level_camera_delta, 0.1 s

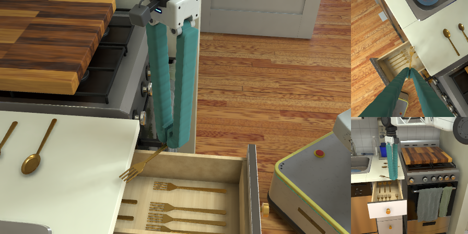R -10 566 597, 0 100 0, -72 0 70, 0. Camera 1539, 0 66 75, 100 1 0

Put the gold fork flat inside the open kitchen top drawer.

R518502496499519500500
